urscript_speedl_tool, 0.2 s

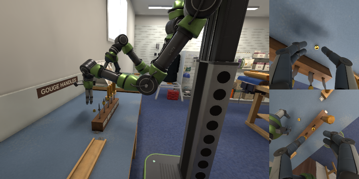R -153 150 853, -4 100 4, 73 0 68, 49, tips 0 -33 145, 12 32 146, -12 32 146. L -288 310 780, -4 100 1, -42 -2 91, 40, tips 0 29 146, 12 -28 147, -12 -28 147. Base. Camera 1185, 1 28 96, 100 -4 0

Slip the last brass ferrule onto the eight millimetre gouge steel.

speedl(in_tool([0.180, 0.135, 0.033, 0.00, 0.07, 0.03]), a=5) # right
rq_move(156) # right
set_thumb([0.000, 0.000, 0.000]) # right
set_index([0.000, 0.000, 0.000]) # right
set_middle([0.000, 0.000, 0.000]) # right
speedl(in_tool([-0.083, 0.044, 0.109, 0.10, -0.05, 0.14]), a=5) # left
rq_move(175) # left
set_thumb([0.000, 0.000, 0.000]) # left
set_index([0.000, 0.000, 0.000]) # left
set_middle([0.000, 0.000, 0.000]) # left
set_base([0.000, 0.000, 0.00])
